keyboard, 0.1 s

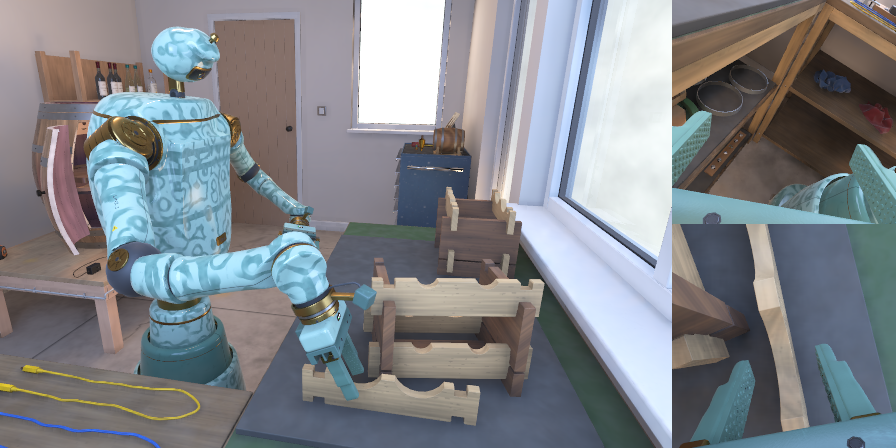R 31 426 545, 42 90 -8, -19 0 -98, 49. L -119 498 1260, 4 36 -93, -97 -20 -12, 110. Base. Camera 487, 0 30 95, 100 -1 0

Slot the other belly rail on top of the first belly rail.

R> f7
